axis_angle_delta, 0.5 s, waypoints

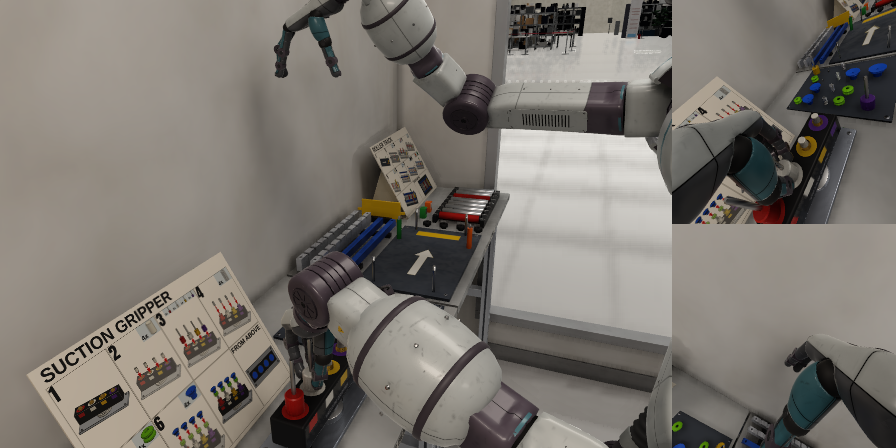R 836 -53 583, 0 0 -100, 100 0 0, 119, tips 21 -14 152, 30 130 154, 6 130 155. L 626 392 112, 0 1 -100, -81 59 0, 21, tips 20 -36 153, 35 -78 155, 9 -78 154. Base. Camera 261 1032 670, 40 -84 -36, -91 -42 -4

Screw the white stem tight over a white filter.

right position: 0.0 0.0 0.0
left position: 0.0 0.1 0.0; rotation: -0.02 0.00 -1.00 28.6; gripper: 2.3; thumb: 0.0 0.1 0.0; index: 0.0 -0.1 0.0; middle: 0.0 -0.1 0.0
base: 0.0 0.0 0.0
